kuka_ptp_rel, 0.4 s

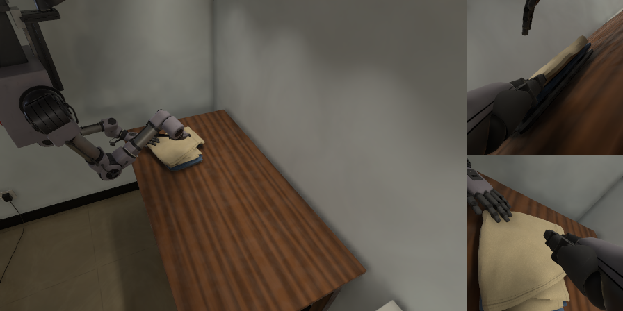R joints 15 -9 109 19 -101 -45, 492 -151 154, -2 -3 -100, 60 80 -4, 30, tips 55 104 74, 30 143 96, 5 154 102, -20 144 98, -44 122 85. L joints -11 6 97 65 -46 -72, 433 149 -20, 35 -33 -88, -62 62 -48, 28, tips 55 -104 75, 30 -143 97, 5 -152 103, -20 -144 99, -44 -122 85. Torso joints 487. Base. Camera 15 -1137 1015, 50 58 -64, 78 -63 4

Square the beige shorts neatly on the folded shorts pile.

R: PTP_REL {A1 0.03, A2 -0.06, A3 -0.09, A4 -0.05, A5 0.07, A6 -0.03}
R: GRIP(29.1)
L: PTP_REL {A1 -1.05, A2 -0.41, A3 6.18, A4 -4.47, A5 -2.92, A6 5.96}
L: GRIP(11.5)
L: SET_middle({middle_x 0.0, middle_y -1.1, middle_z -0.9})
L: SET_ring({ring_x -0.6, ring_y -1.2, ring_z -1.5})
